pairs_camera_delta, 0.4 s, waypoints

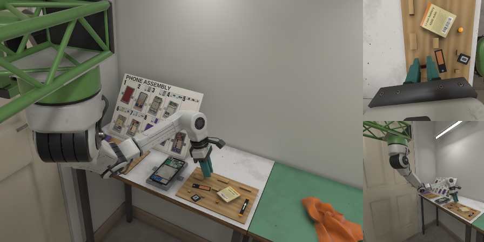R 105 201 1165, 26 89 38, -33 45 -83, 20. Base. Camera 1597, 6 -87 -50

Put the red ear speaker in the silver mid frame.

position x=-12 y=-24 z=+5 rotation rx=-2.0 ry=+29.1 rz=+16.8 grip=-1 | base forward=+0 left=+0 turn_left=+0.0
